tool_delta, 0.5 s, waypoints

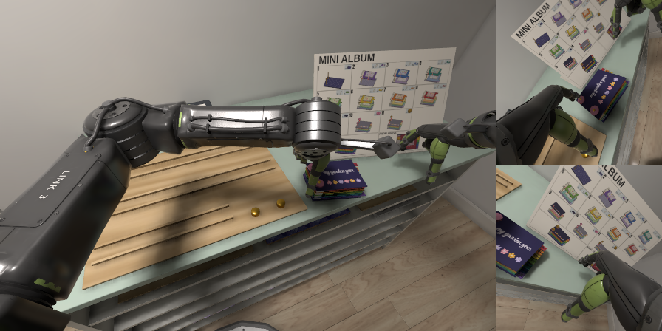R 411 379 379, 0 100 0, -9 0 100, 96, tips 15 -11 123, 24 104 125, 7 106 126, -10 40 66, -21 39 59. L 151 379 341, 4 100 -2, -33 -1 -94, 96, tips 15 12 123, 23 -104 125, 6 -106 125, -10 -40 66, -21 -40 60. Base. Head 6 46. Camera 1275, 0 72 70, 100 0 0

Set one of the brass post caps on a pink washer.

R500500500t500500500i500501500m500500500r500500500l499500500 L474524508502497481456t500471501i501524501m500525500r500500500l500500500 B500500500
